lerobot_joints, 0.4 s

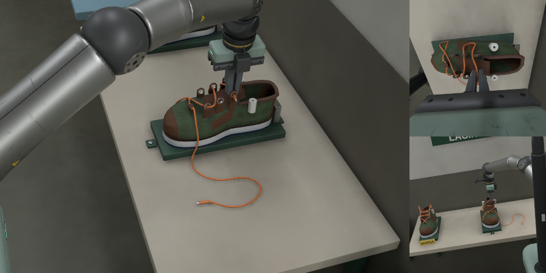R joints -16 58 24 54 -20 70 -53, 655 315 154, 0 4 -100, 100 -2 0, 5. Torso joints 532. Camera 235 -607 932, 27 68 -68, 95 -32 5
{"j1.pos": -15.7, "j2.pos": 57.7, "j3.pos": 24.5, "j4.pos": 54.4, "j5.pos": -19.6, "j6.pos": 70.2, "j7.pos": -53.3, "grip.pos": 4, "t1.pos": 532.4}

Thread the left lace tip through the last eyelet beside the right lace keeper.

{"j1.pos": -15.7, "j2.pos": 57.8, "j3.pos": 24.5, "j4.pos": 54.2, "j5.pos": -19.6, "j6.pos": 70.3, "j7.pos": -53.4, "grip.pos": 18, "t1.pos": 532.4}
